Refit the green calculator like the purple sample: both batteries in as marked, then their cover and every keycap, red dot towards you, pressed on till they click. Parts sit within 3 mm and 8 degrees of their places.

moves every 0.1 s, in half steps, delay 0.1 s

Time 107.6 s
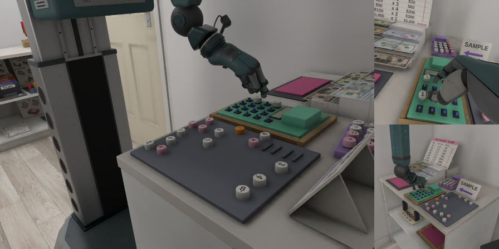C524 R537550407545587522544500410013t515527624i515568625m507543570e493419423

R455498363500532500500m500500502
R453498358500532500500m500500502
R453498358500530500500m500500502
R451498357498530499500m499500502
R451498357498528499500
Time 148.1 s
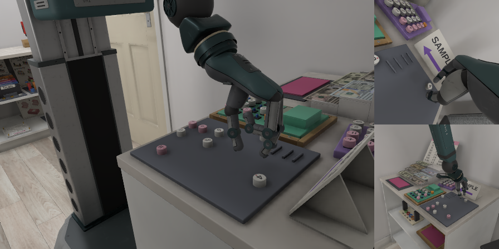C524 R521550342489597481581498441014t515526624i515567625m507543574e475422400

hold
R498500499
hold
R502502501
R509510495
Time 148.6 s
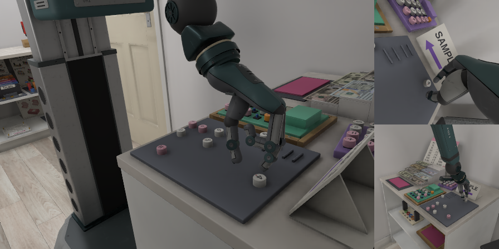C524 R520553339486597478583500445014t515526624i515567625m507543574e475425399

R518518489
R518526490500498500500
R509528495t500504500i500495500
R503520499
Ri500495500
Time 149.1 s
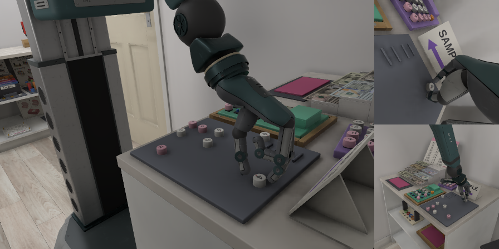C524 R523558338486597478584500446011t515528624i515565626m507543574e477431397

Rt500503500i500496500
Rt500503500
Rt500501500i500497499
Rt501504499i501494498m500500499
Rt501508498i502490497m500500497
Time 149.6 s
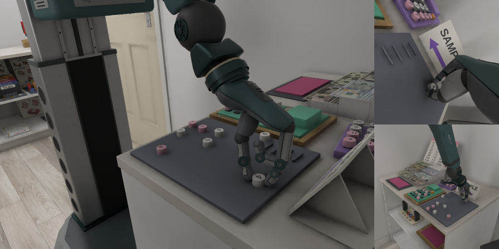C524 R523559338486597478584500446007t515530624i515562626m507543574e477431397

R500494500t501510497
R499472502t501510497i502490497m500500497
R501448512t501511497i501491497m500500497
R515450553500492500500t501510497i501490497m500500497
R529470599500484500500m500500497
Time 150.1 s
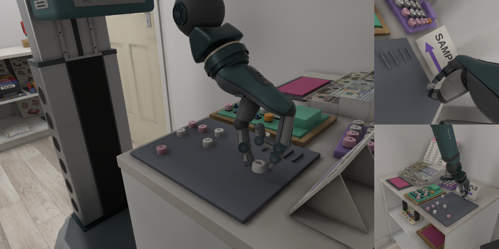C524 R524551342487597478585500447005t515531624i516560625m507544569e477423401

R538488629500478500500
R540496639500476500500m500500497
R541500642500474500500
R543502643502472501500
R544502643502470501500m500501497
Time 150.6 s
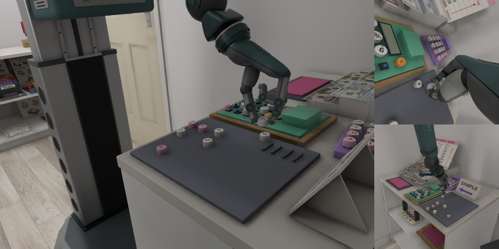C524 R533549373491596475594499465005t515531624i516560625m507544565e483416412

R545502646502470501500
R544502645500470500500
R542502640500470500500
R532510607500476500500
R522520572502486501500
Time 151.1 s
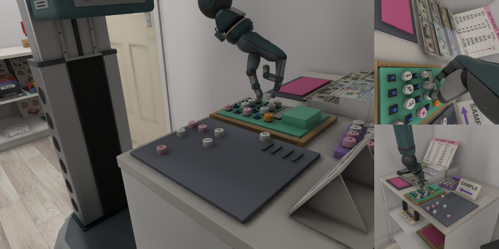C524 R544550409498596473600500492006t515532624i516560625m507545563e494413432

R512518536503494499500
R507506514
R502500505500498500500
hold
hold
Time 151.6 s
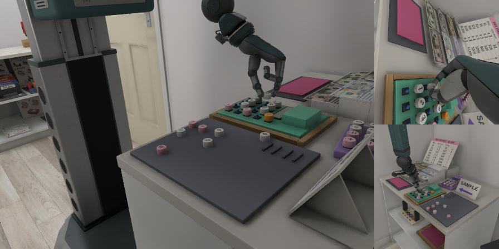C524 R546552414499596474600500495006t515532624i516560625m507545563e496415434

R502514501
R502524501t501507498i501493498
R502520501t500502499i500497499
Rt500499500i500501500
Rt500497500i500503500
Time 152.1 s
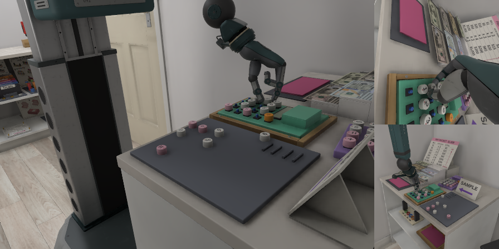C524 R546555414499597474600500496007t515531624i515561625m507545563e498418433

Rt500497500i500503500
hold
Rt500499500i500503500m500500502
Rm500497504
R500496500m499499507
R500480500m499500506
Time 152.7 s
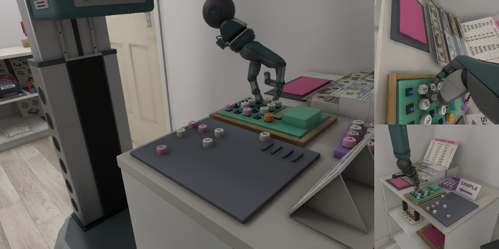C524 R546555414499597474600500496012t515528624i516566625m507543566e498418434

R496466498t500499501i499501500m499502505
R482474485500506500500m500501504
R462488467503512499500m500500502
R438496443503522499500m500500502
R416498424504528500500m500500502
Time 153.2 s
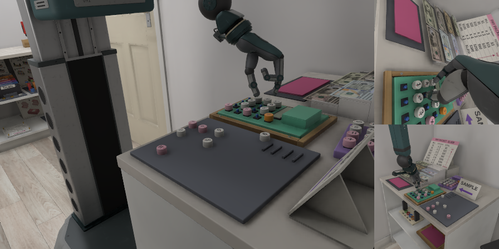C524 R543550411498597474600500491014t515527625i515567625m506544572e494413432

R405498415504532500500
R402496411504534500500
R401496409503536499500
R405500415503534499500
R430512437503526499500
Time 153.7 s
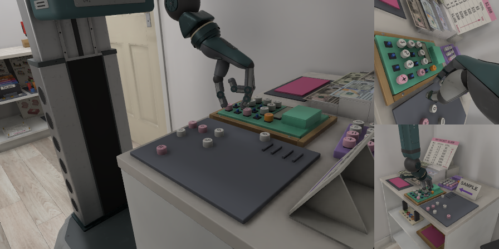C524 R520549391492598480593500463014t515526625i515567625m506544574e484410418

R458524461500514500500
R482520481499506502500
R492508490
hold
R498500499
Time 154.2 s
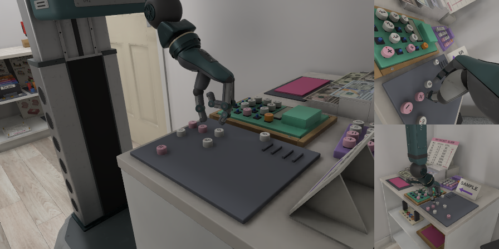C524 R509553382490598482588500452014t515526625i515567625m506544574e480413410

R503502499
R511508494
R519516491500498500500
R517524492
R509528495t500507500i500495500
